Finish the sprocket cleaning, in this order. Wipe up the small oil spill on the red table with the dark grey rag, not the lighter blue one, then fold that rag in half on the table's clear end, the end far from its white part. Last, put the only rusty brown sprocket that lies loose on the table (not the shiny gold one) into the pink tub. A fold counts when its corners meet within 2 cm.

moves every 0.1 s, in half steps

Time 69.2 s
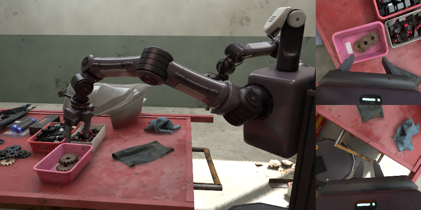C518 R560609565471596495450490586028e647538601 L422613501481597511550500586084e499535452

hold
hold
L504496499
hold
hold
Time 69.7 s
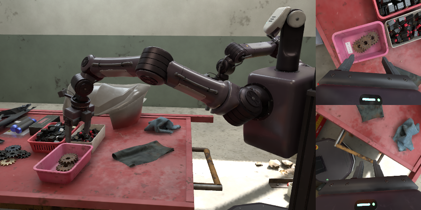C518 R560609565471596495450490586028e647538601 L422613501481598511550500586084e499535452

hold
hold
hold
hold
hold
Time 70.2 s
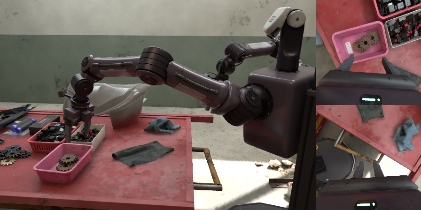C518 R560609565471596495450490586028e647538601 L422613501481598511550500586084e499535452

done
